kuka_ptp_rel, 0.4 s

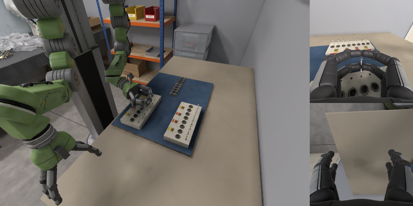R joints 47 -7 53 73 66 -145 -76, 403 -502 91, 18 0 -98, 0 100 0, 126, tips 18 -74 147, 18 74 147, -18 74 147, -18 -74 147. L joints -64 -26 39 79 90 61 -28, 454 -134 93, 95 -22 -21, -23 -97 0, 0, tips 18 7 130, 18 -6 130, -18 -7 131, -18 7 131. Torso joints 695. Base. Camera 708 -557 516, -35 67 -66, 90 44 -3

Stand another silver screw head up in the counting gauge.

R: PTP_REL {A1 -0.05, A2 -0.15, A3 0.12, A4 0.10, A5 0.03, A6 -0.07, A7 0.10}
L: PTP_REL {A1 -2.77, A2 5.51, A3 -4.74, A4 -4.87, A5 -9.73, A6 1.09, A7 8.77}
